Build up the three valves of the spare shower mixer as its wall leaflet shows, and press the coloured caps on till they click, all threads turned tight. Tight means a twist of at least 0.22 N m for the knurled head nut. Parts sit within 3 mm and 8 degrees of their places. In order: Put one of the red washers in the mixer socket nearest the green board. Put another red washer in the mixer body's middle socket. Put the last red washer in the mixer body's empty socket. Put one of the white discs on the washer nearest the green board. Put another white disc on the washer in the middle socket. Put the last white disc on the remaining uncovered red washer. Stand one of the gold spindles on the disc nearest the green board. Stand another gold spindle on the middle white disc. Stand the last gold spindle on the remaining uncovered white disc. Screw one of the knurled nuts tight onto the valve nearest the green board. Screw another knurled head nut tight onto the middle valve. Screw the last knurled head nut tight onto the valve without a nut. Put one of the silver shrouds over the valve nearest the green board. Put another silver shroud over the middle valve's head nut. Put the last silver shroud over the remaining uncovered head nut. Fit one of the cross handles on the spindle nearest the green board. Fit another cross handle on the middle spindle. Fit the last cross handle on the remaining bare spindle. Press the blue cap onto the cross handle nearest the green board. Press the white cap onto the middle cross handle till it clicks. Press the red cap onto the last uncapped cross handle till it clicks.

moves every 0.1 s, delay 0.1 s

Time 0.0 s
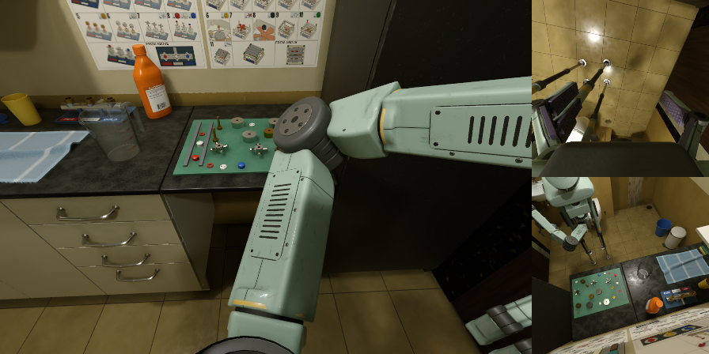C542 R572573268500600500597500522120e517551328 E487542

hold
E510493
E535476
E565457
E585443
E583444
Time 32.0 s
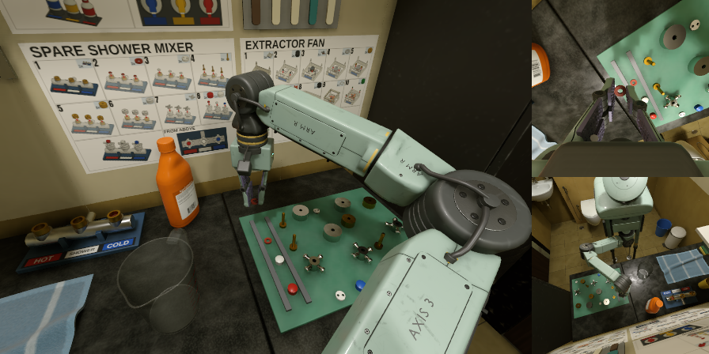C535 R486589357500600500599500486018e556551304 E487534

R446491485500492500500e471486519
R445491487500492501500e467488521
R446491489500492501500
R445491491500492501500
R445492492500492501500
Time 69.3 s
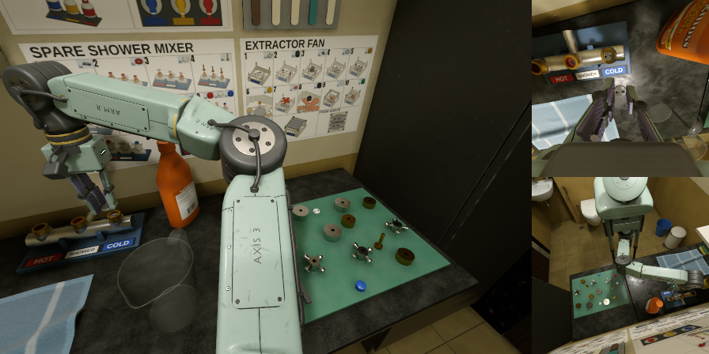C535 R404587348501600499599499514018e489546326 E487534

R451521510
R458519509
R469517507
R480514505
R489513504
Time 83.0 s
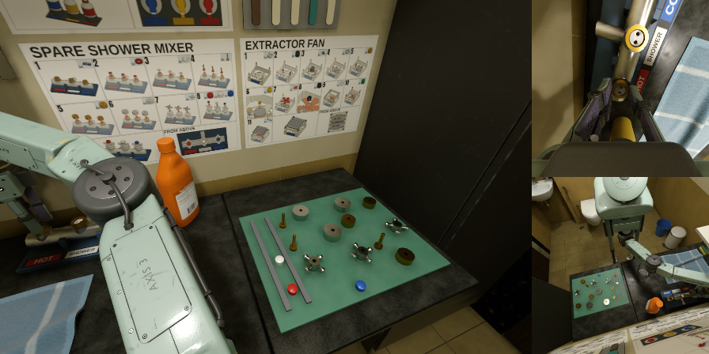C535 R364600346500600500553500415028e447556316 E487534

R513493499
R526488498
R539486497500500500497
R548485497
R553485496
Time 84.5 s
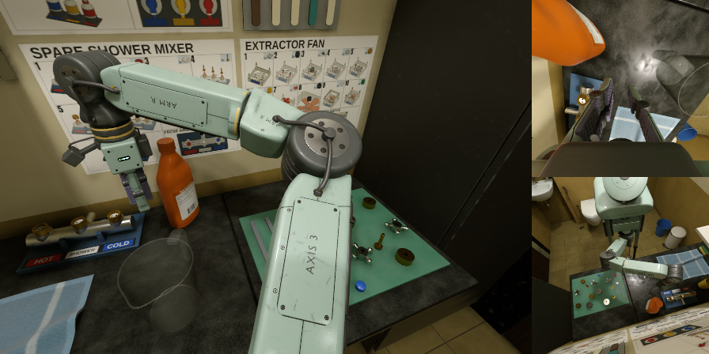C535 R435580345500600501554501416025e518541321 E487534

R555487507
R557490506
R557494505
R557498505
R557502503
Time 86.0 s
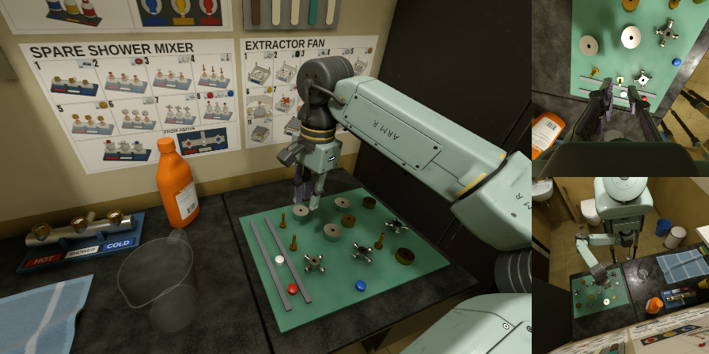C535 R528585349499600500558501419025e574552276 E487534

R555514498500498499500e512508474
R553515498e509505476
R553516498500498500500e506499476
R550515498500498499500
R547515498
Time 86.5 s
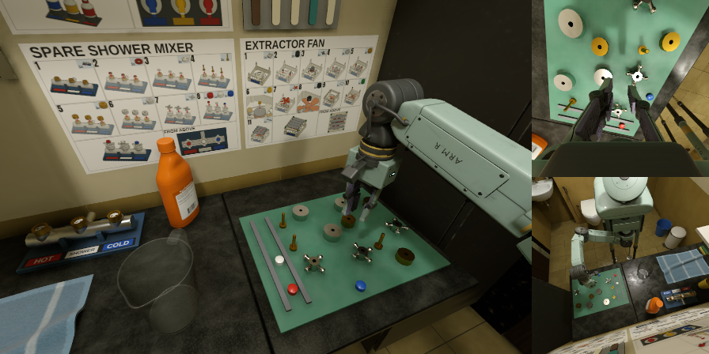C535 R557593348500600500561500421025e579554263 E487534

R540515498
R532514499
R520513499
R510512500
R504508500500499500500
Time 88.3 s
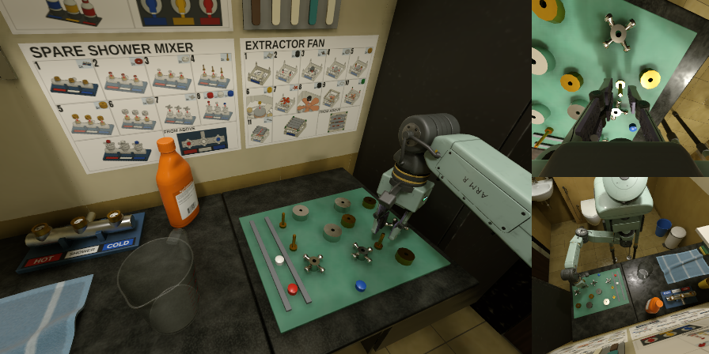C535 R572606348500600500562500421025e583563260 E487534

R500507500
R500504500
R500502500
R500501500
R500501500500500500476
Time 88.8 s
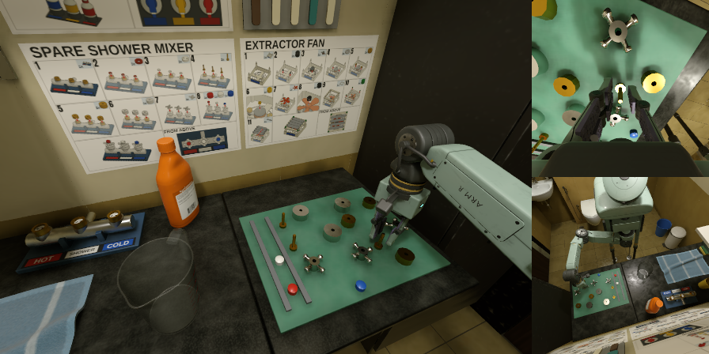C535 R572610348500600500562500421025e583565259 E487534

hold
hold
hold
hold
hold
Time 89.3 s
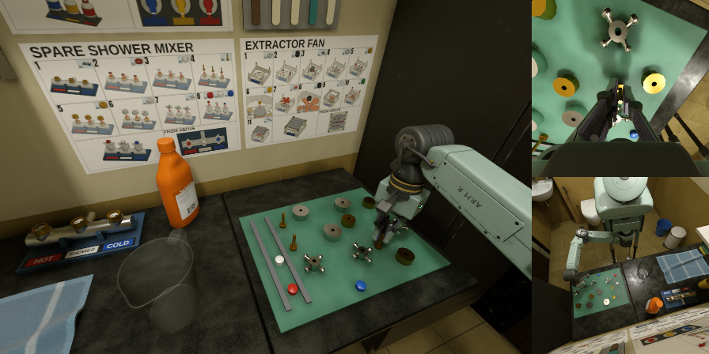C535 R572610348500600500562500421008e583565259 E487534

hold
hold
hold
hold
R498493500
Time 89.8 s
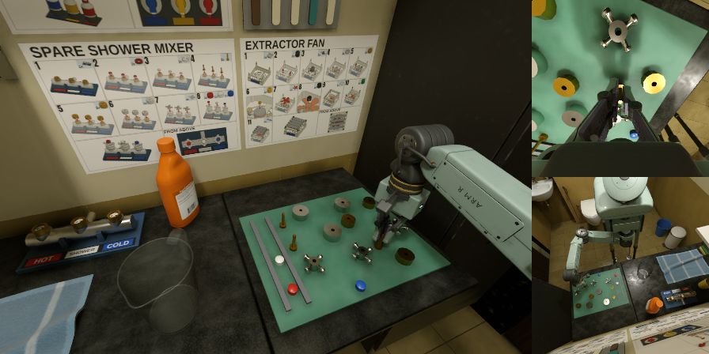C535 R572611348500600500562500421007e583565259 E487534

R495485500
R485476500
R473470500
R461470499500496500500
R453473500500492500500
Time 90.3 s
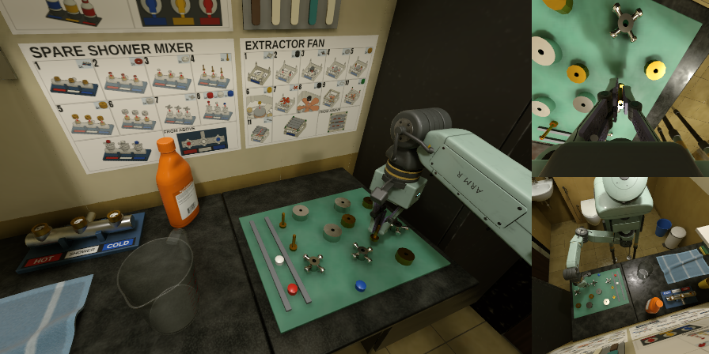C535 R564599347500600500562500422007e581558261 E487534

R449478500499489500500
R446481500499486500500
R445483500500485500500e490486519
R445485499500486501500e489487520
R445486499500486501500e487489524
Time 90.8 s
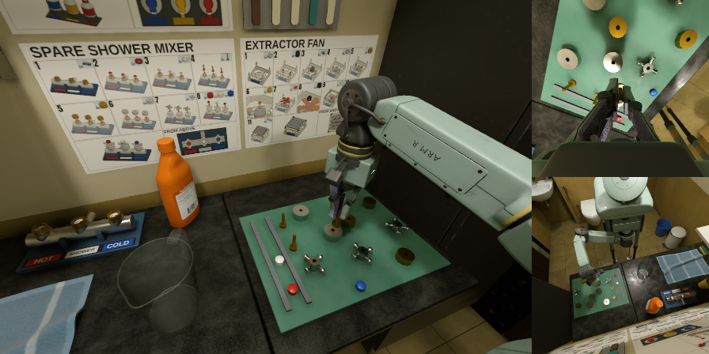C535 R538589347501600500577499436007e577552269 E487534

R445488500500486501500e485490527
R444489501500486501500e483489529
R444490501500486501500
R444491500500486501500
R445492500500486500500
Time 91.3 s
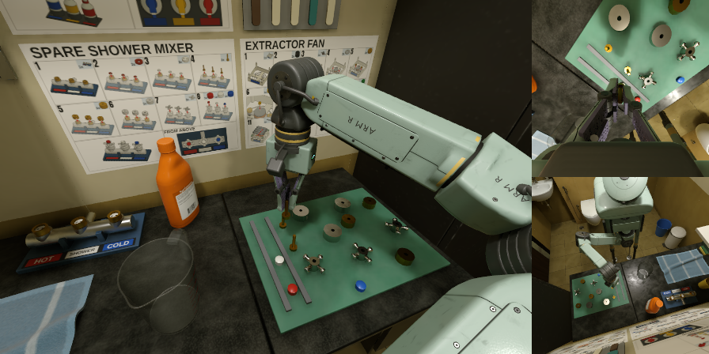C535 R508583347500600500591500458007e568546284 E487534

R444493501500487500500
R443494502500488501500e469489531
R444495502500488501500
R444496501500488501500
R444498502500489501500e463507536
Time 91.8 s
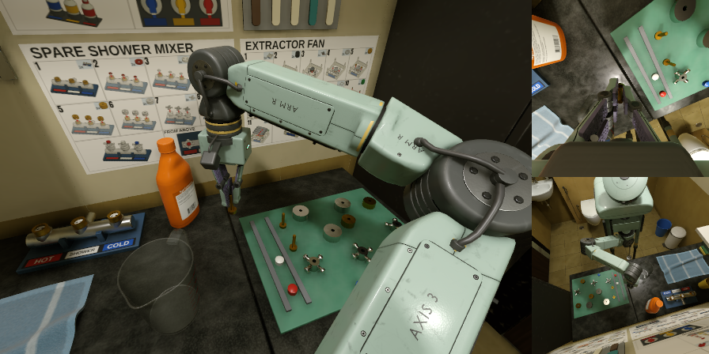C535 R475579347501600500599499484007e548540304 E487534

R445500503501489500500e460510536
R443501503501488500500e456505531
R444501503500489500500e455499523
R443502503500489501500
R444504505501489501500
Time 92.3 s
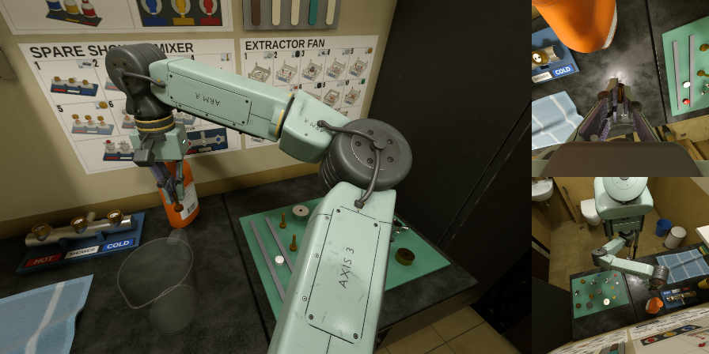C535 R444579348501600499600499505007e523542320 E487534

R445505506501489501500
R445506508501491501500
R445509511501495501500
R448513515
R456517519
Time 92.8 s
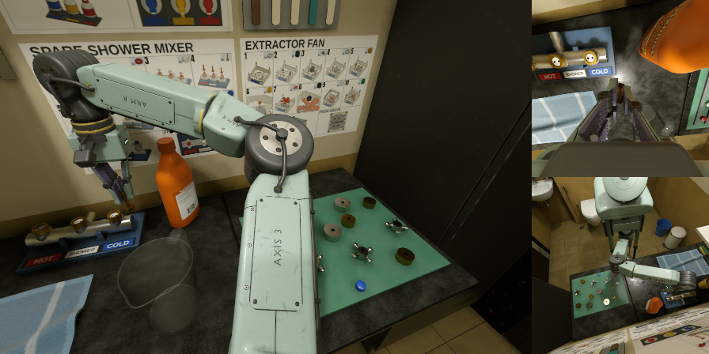C535 R415582352501600499598500519007e495545327 E487534

R466520520
R480519515
R491515509
R498508504
R500502502500500500500
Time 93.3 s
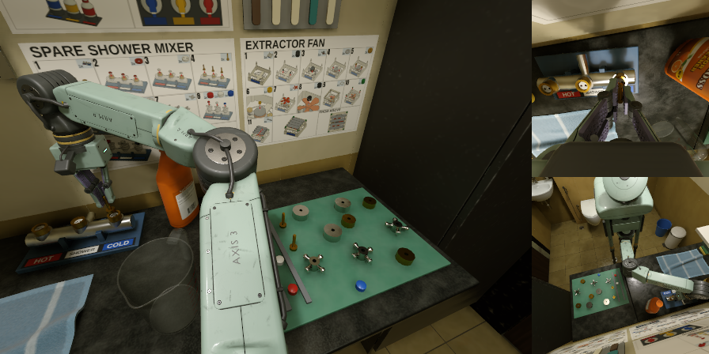C535 R401591359500600500598500519007e484550328 E487534

hold
hold
hold
R500503501
R500505501
R500506501
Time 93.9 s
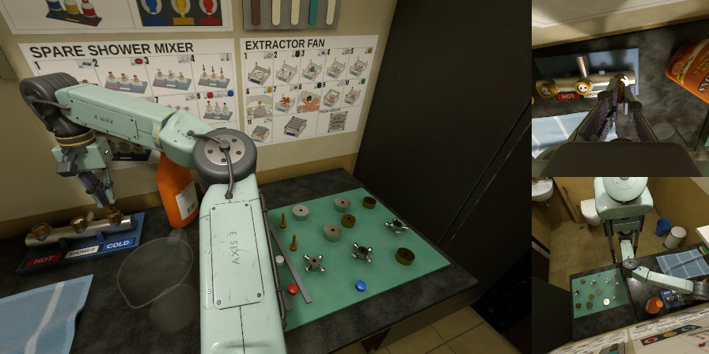C535 R401592359500600500598500519007e484551328 E487534

R500505500
R500505500
R501504500
hold
hold
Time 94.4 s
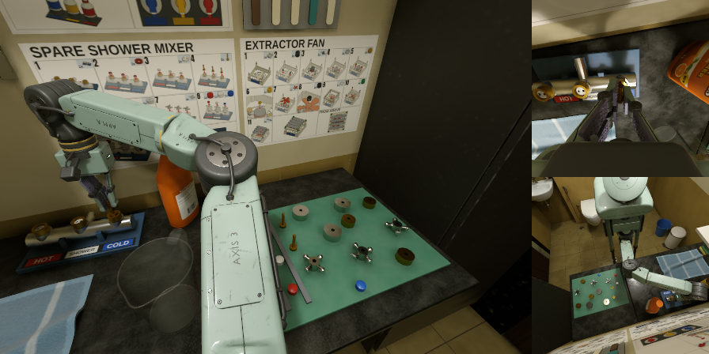C535 R401595360500600500598500519007e485552329 E487534

hold
R500501500500500500517
hold
hold
hold
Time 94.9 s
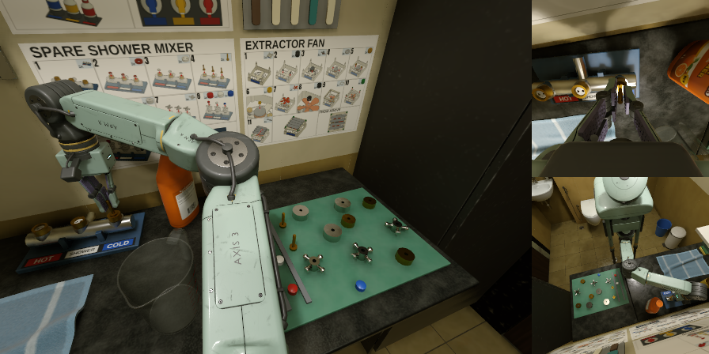C535 R401595359500600500598500519017e485552329 E487534

hold
hold
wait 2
R500494500
R502486500
R508473497
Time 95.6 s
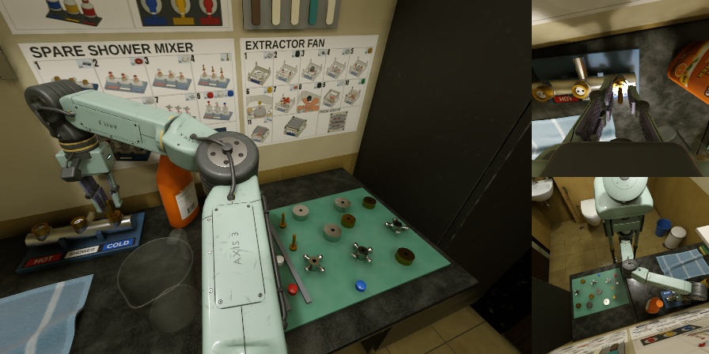C535 R401593359500600500598500519024e484550328 E487534

R517465494
R530467489
R541474485
R549484484e550487493
R552492485e553491491
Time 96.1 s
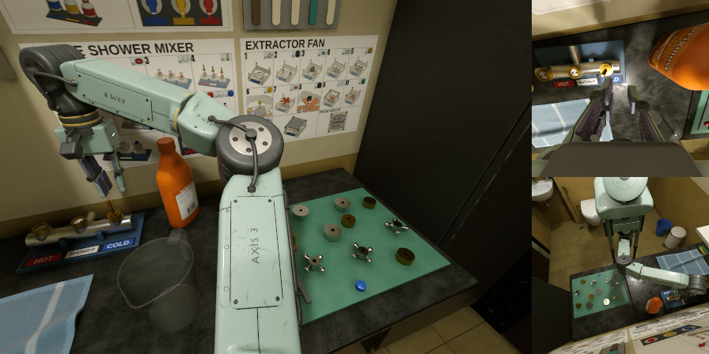C535 R416578354499600501598500520024e501542325 E487534

R554496487
R555499490
R557502494
R556505496499501499500
R557506498499502499500
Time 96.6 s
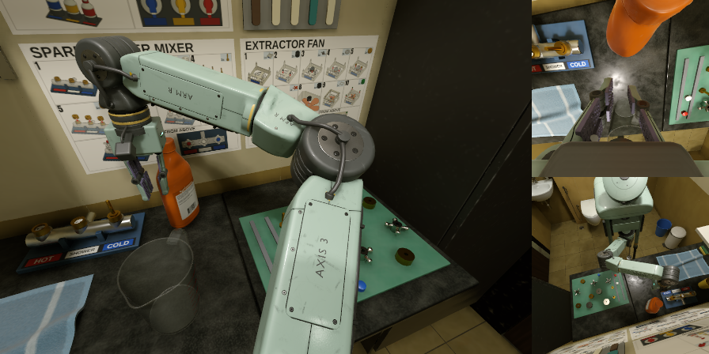C535 R445577349499600501598500519024e529543318 E487534

R557507500
R555508501499501500500e542511479
R555510501499501500500e540512477
R555512501499501499500e538514476
R555514500499502499500e536514473
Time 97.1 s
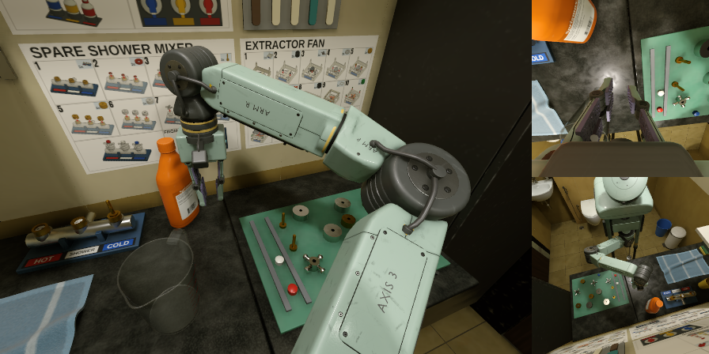C535 R472580349499600501599501517024e549548309 E487534

R552516499e534504466
R552518498500502500500e532503463
R552520496500503500500
R548523495
R542524495500502499500e521507468
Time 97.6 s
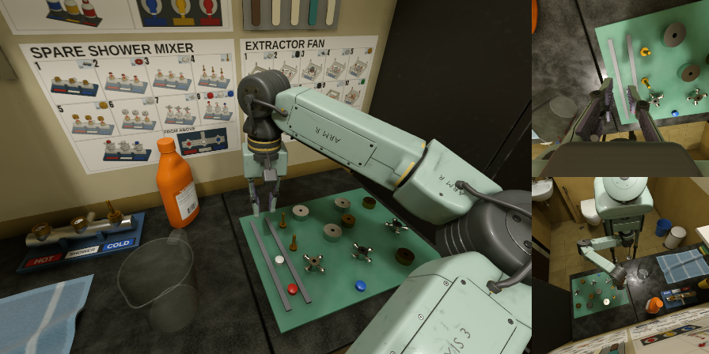C535 R501590349499600500599501513024e567554292 E487534

R534522495e515498470
R522518496e510500480
R511514499
R504508500
hold
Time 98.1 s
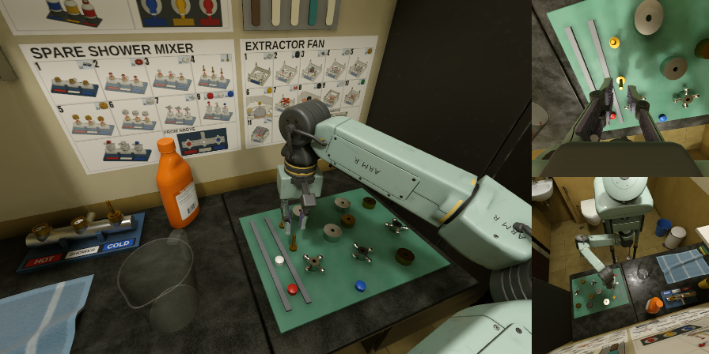C535 R517601347500600500599500512024e575558279 E487534

hold
hold
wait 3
R500502500
R499505501
R499510501
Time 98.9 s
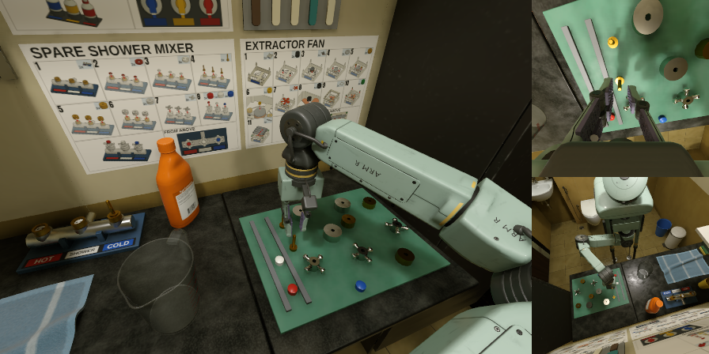C535 R517602347500600500599500512024e575558280 E487534

R500514501
R500516500
R500515499
R500511500
R500507500
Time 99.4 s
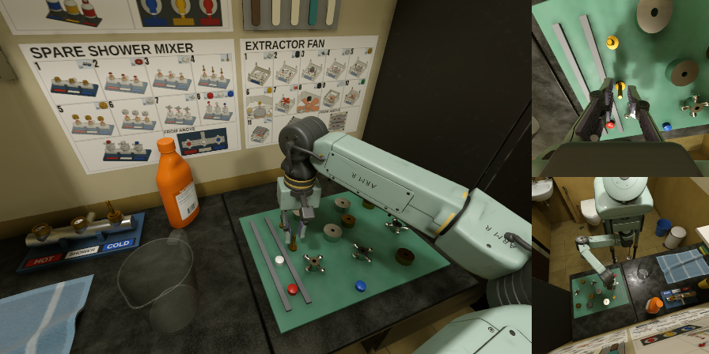C535 R516609347500600500599500512024e576562280 E487534

R500504500
R500502500
R500501500
R500500500500500500476
hold
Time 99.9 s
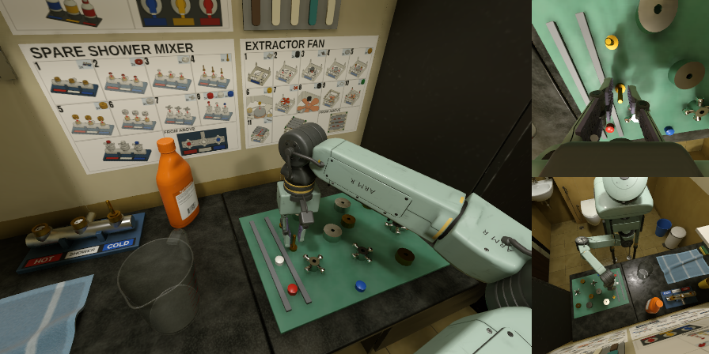C535 R516611347500600500599500512024e576563280 E487534

hold
hold
hold
hold
hold
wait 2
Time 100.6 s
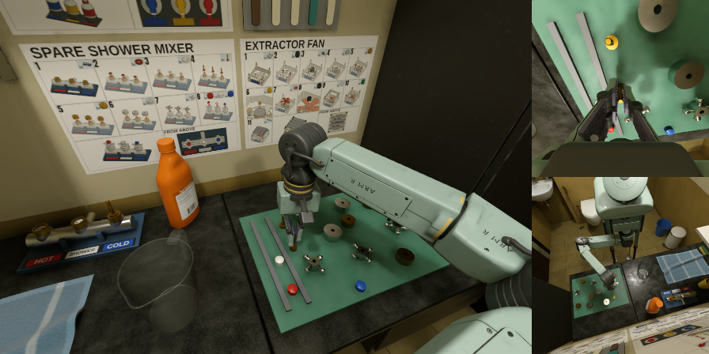C535 R516611347500600500599500512008e576563280 E487534

hold
hold
hold
hold
hold
R500495500
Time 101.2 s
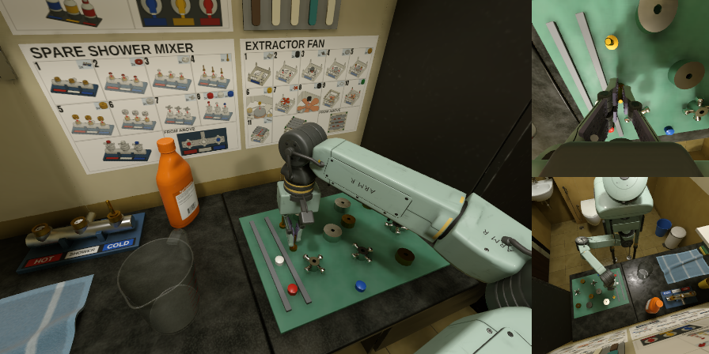C535 R516611347500600500599500512007e576563280 E487534

R498487500
R492475501
R484467501
R472466502
R461468504
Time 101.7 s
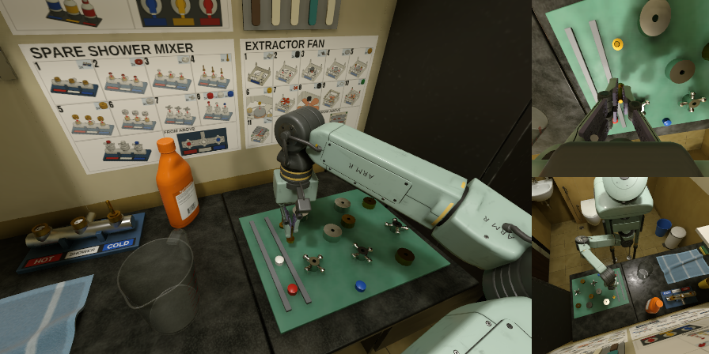C535 R513601347500600500599500511007e574558282 E487534

R454474504e474476527
R451480504e472478527
R449485504e470482528
R447488504e468485528
R448491504e466490529
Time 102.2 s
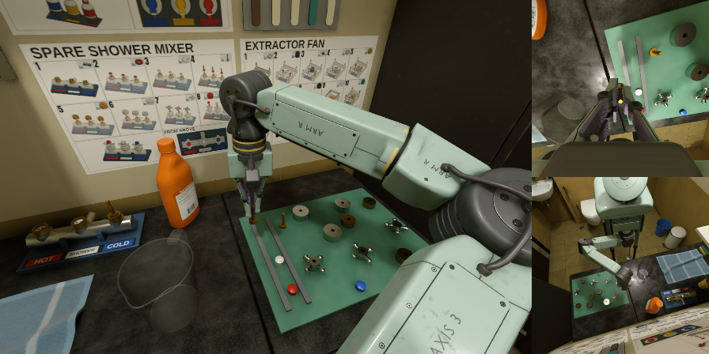C535 R489588349501600500599499512007e560546296 E487534

R447492503e465502535
R447493502e464503533
R447494501
R448496499
R447497496
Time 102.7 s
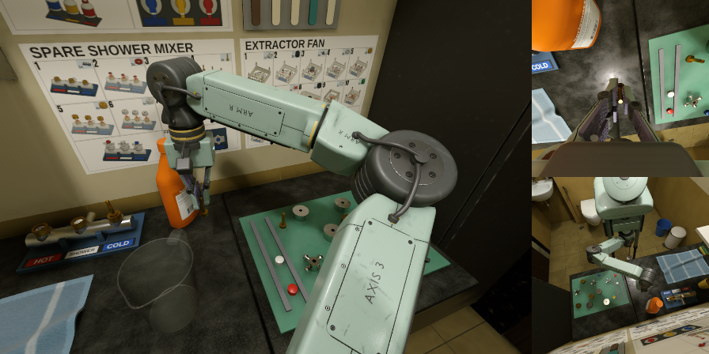C535 R460584350501600500599499511007e540543313 E487534

R448501493e459506523
R448504490e459510522
R448506491
R448506494500499501500
R447505499500498501500
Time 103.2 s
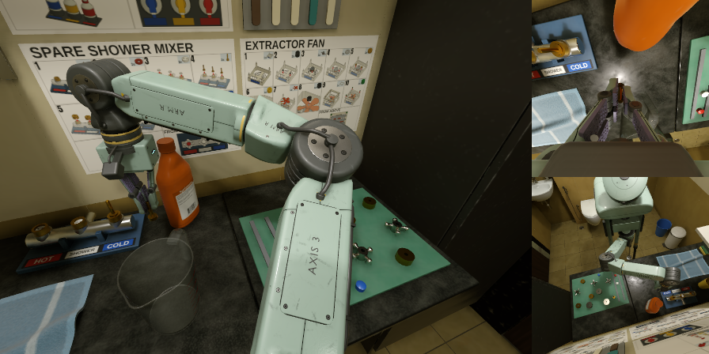C535 R429585346501600500599499512007e511544325 E487534

R448506504500497500500
R448505508501497500500
R447504511501496501500
R450504512501496501500
R452505513501496501500
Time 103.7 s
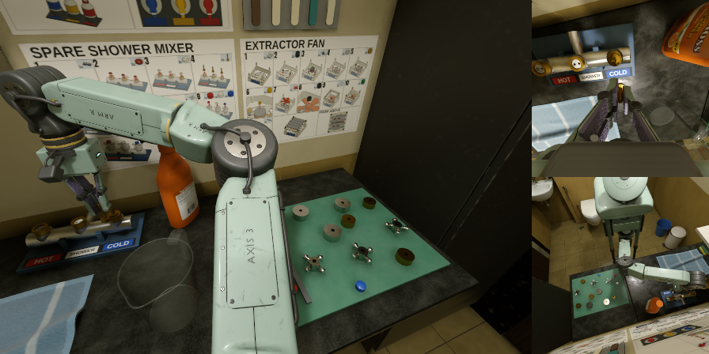C535 R403587348501600499599499517007e488546327 E487534

R459506512
R468506510501499501500
R479507506
R489508504
R496506503
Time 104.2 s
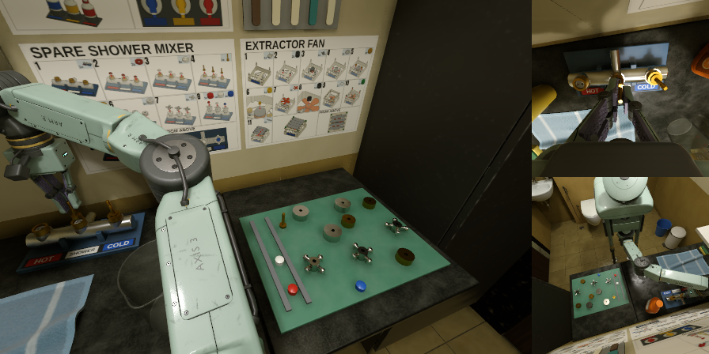C535 R383590353500600500598500520007e466551323 E487534

hold
hold
hold
hold
R500502500
R500504501
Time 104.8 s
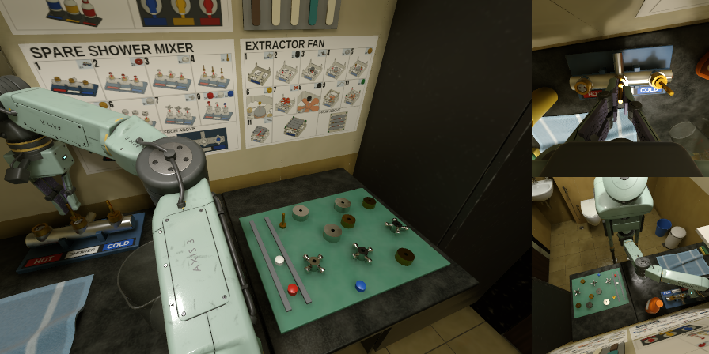C535 R382592354500600500598500520007e465552324 E487534

R500505501
R499505500
R499505500
R500504500
hold
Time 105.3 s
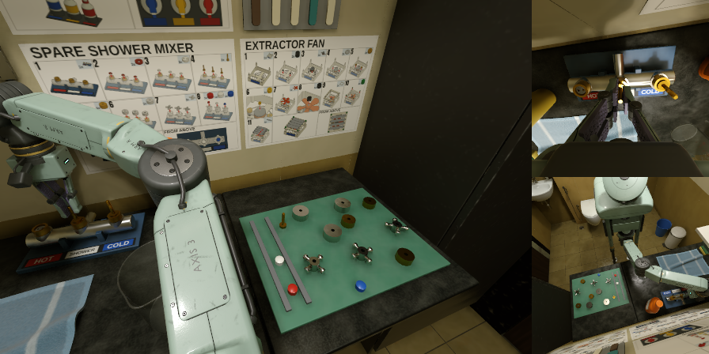C535 R382594354500600500598500520007e465553324 E487534

hold
R500501500500500500517
hold
hold
hold
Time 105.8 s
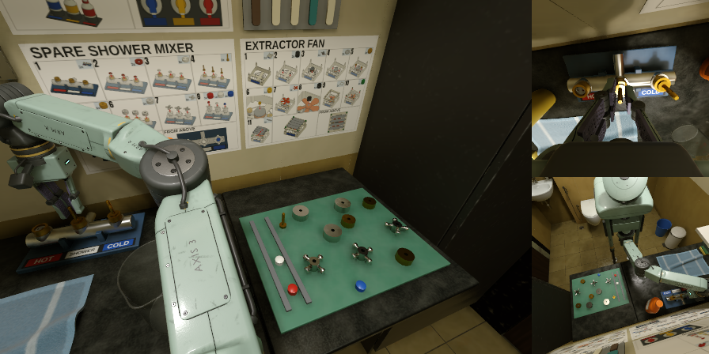C535 R382595354500600500598500520018e466553324 E487534

hold
hold
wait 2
R500494500
R502486500
R511479498
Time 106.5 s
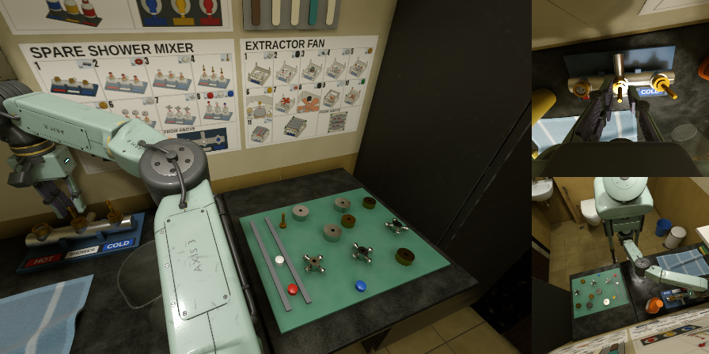C535 R382592354500600500598500520024e465552324 E487534

R522476496
R538481494
R549489493500501500500
R554495492499502500500
R556498491499502499500e558492501
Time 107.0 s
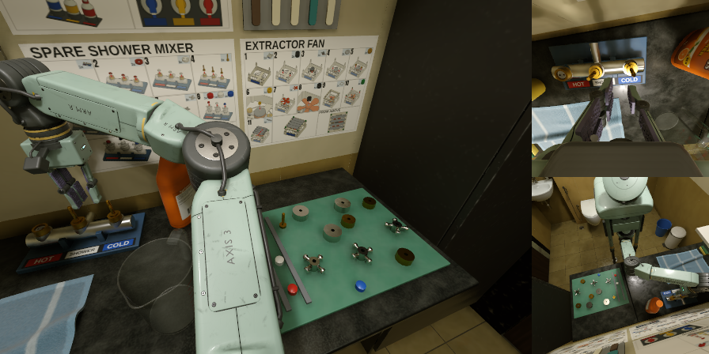C535 R400584351499600501598501519024e481546326 E487534

R556500492499502499500e557493497
R556500493499502499500
R556499496499502500500
R557498498
R558498502499501499500
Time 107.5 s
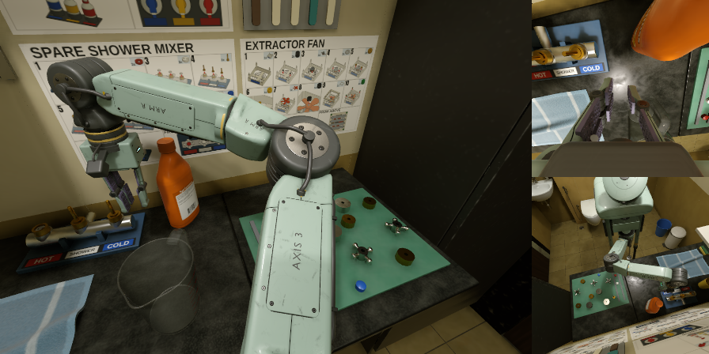C535 R430584348499600501599501516024e512544324 E487534

R557498505499501499500
R555500509
R556503511499501499500
R554507512499501499500e537509482
R554510513499502499500
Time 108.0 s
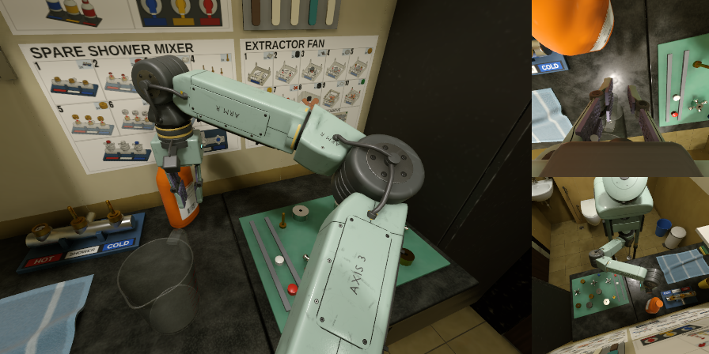C535 R463584353500600501599500514024e541548314 E487534

R552512513499503500500
R553514514500503500500
R552515514500503499500
R551516513500503499500e526510480
R549516513e522498476
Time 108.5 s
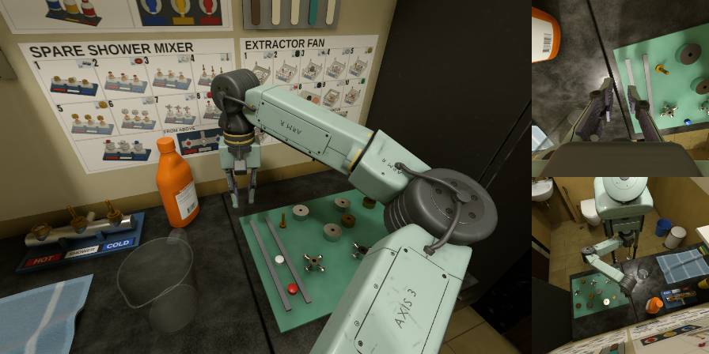C535 R488591359500600500600500509024e555555307 E487534

R548516513500502500500e519497477
R540514511500502500500
R531513508
R520512505
R512510503
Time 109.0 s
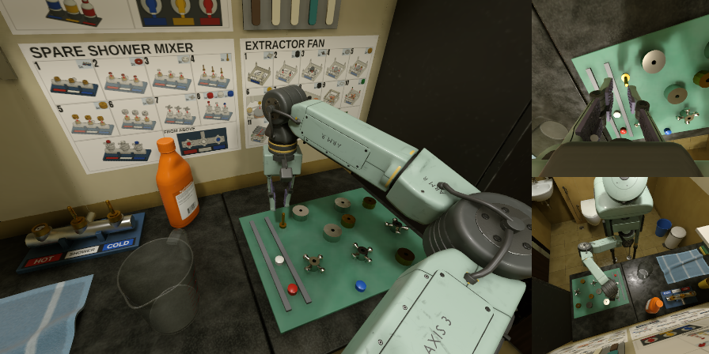C535 R510599365499600499600501506024e566558296 E487534

R504506502
hold
R500500500
hold
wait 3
R500503500
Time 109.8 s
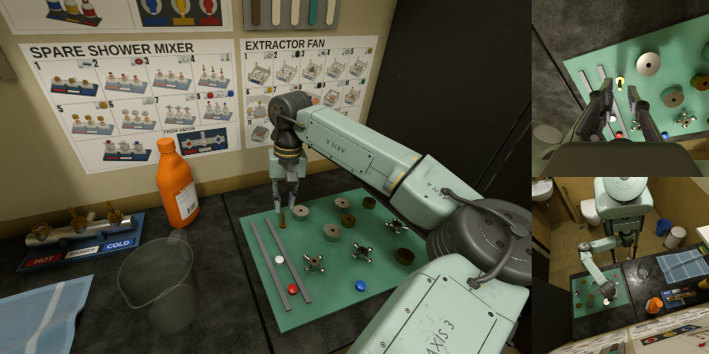C535 R511601366500600500600500506024e566559296 E487534

R500506500
R500510500
R500513501
R500515501
R500515500
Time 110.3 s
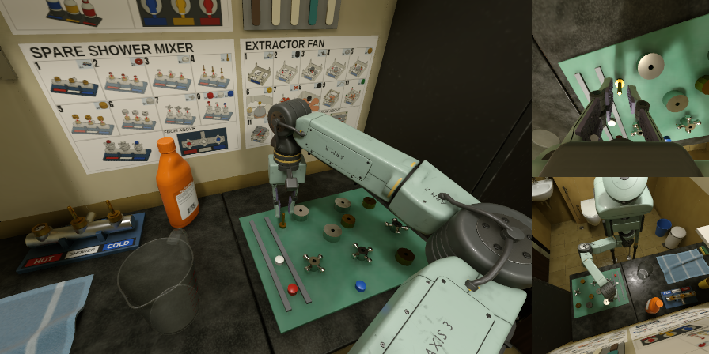C535 R511606366500600500600500506024e567562296 E487534

R500512500
R500508500
R500504500
R500502500
hold
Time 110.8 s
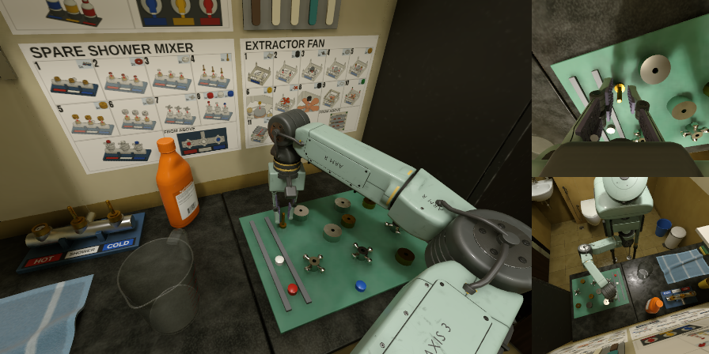C535 R511610366500600500600500506024e567564296 E487534

R499500500500500500476
hold
R500500500
hold
hold
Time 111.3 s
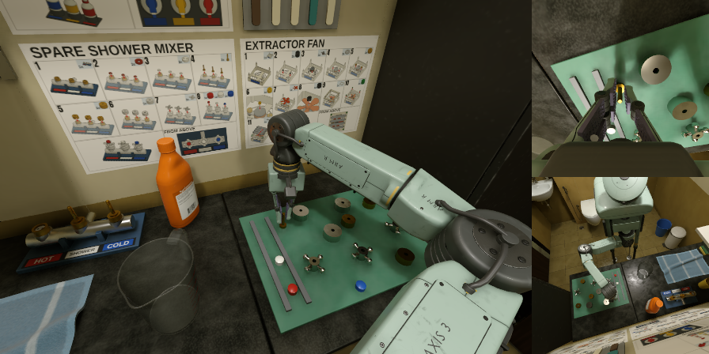C535 R511611366500600500600500507008e567564296 E487534

hold
hold
hold
hold
hold
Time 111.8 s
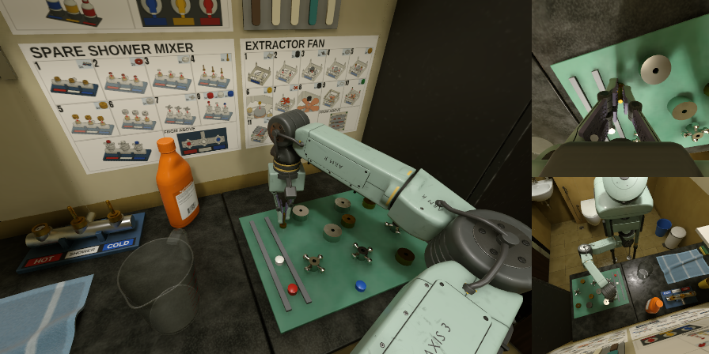C535 R511611366500600500600500506007e567564296 E487534

R499494500
R497486499
R491475497
R482467495
R470466492
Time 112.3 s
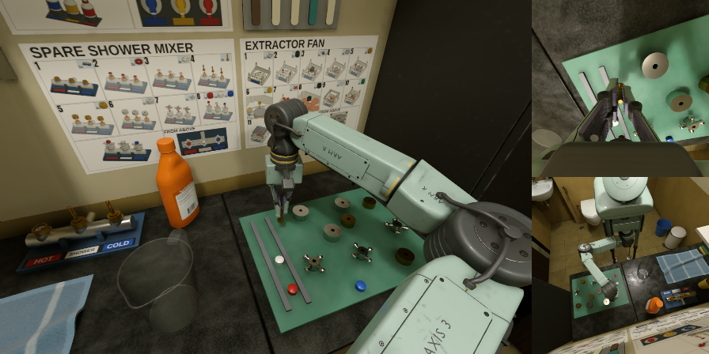C535 R507601365500600500600500506007e565559297 E487534

R460469490
R455475489500499499500
R451479488
R449484487e475483516
R449487487500499501500e473484516
